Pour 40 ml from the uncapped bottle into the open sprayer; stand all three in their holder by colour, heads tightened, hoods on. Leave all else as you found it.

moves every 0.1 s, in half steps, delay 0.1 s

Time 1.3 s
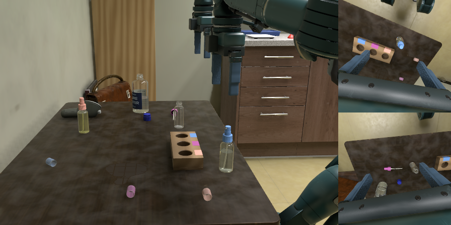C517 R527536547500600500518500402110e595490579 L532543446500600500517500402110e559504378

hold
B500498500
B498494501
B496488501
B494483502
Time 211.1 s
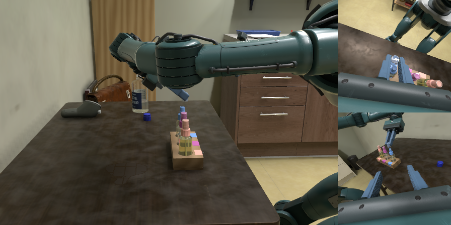C517 R548551537435526429426500567058e657520583 L512557483576564514518500402017e504522408

L500504498501500504500
L497508494499500508500
L495510493500500514500
L493512491500500516500
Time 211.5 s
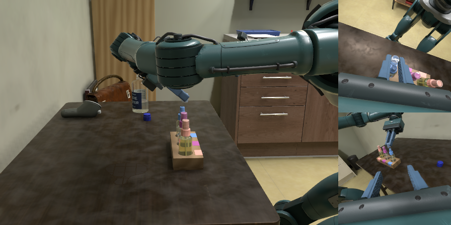C517 R548551537435526429426500567058e657520583 L512558482574566514518500402017e504521407

L495510491500500514500
L495508493500500512500
L497504496499500508500
hold
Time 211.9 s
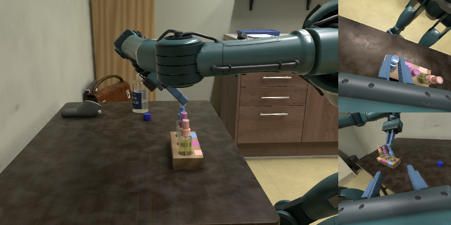C517 R548551537435526429426500567058e657520583 L511560480567573514518502402017e504520404

hold
hold
hold
hold
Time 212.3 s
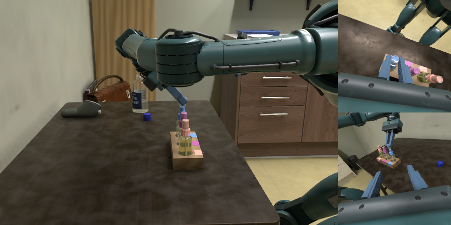C517 R548551537435526429426500567058e657520583 L511560480565574514518502402017e504520404

hold
hold
hold
hold
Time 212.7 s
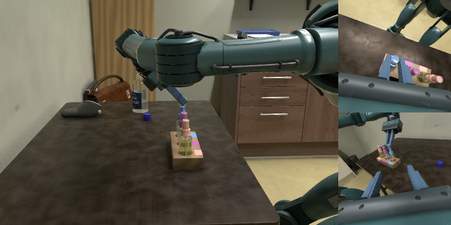C517 R548551537435526429426500567058e657520583 L511560480565574514518502402017e504520404

hold
hold
L500502500
L498504502500500498500
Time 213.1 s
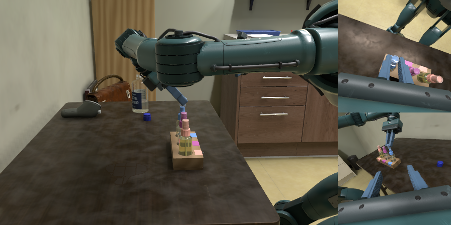C517 R548551537435526429426500567058e657520583 L511560480565574514518502402017e504520404

L498508502499500496500
L500510502
L502510500
L502510500
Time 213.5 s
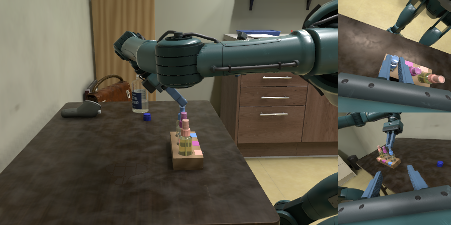C517 R548551537435526429426500567058e657520583 L510561481567573513518502402017e504521404

L500510500
L500508500e500498500
Le500492498
hold
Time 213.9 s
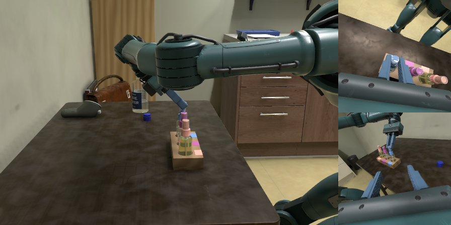C517 R548551537435526429426500567058e657520583 L511563481567573513518502402017e504521404

hold
hold
hold
hold
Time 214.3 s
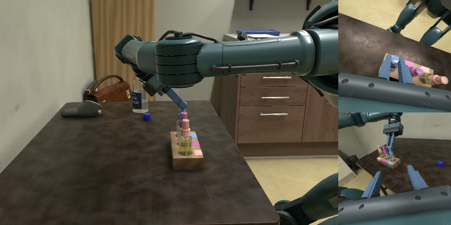C517 R548551537435526429426500567058e657521583 L511563481567573514518502402017e504521404

L502502500
L502504500
L502508500
L500508500
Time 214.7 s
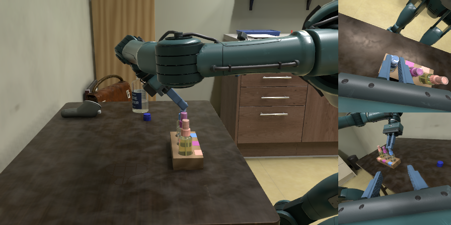C517 R548551537435526429426500567058e657521583 L511563481567573513518502402017e504521404

L500508500
L500508502498500500500
L500508502489498495500
L498506502480498489500
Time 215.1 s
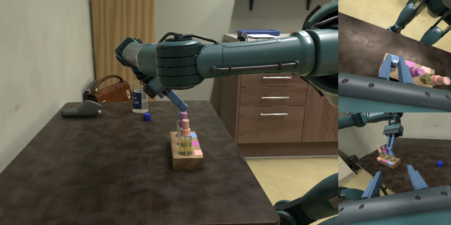C517 R548551537435526429426500567058e657521583 L511565481567573513518502402017e504521405

L496504501481498479500
L496504501490498473500
L498504498502498473500
L500504498511500476500
